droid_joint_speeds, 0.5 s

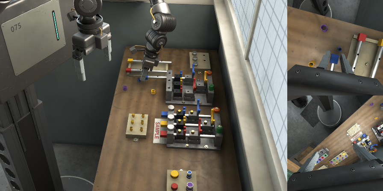R joints 134 -5 -96 119 -57 33 -138, 312 42 405, 0 0 -100, 0 100 0, 110. L joints 64 86 -110 117 -58 -9 144, 190 499 46, -24 -12 -96, -48 88 0, 33. Torso joints 873. Base. Camera 875 -576 964, -42 65 -63, 84 54 0

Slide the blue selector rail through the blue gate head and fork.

[0.00, 0.00, 0.00, 0.00, 0.00, 0.00, 0.00, 0.00, 0.00, -0.01, 0.00, -0.01, 0.00, 0.01, 0.00, 1.00, 0.000, 0.000, 0.000, 0.000]
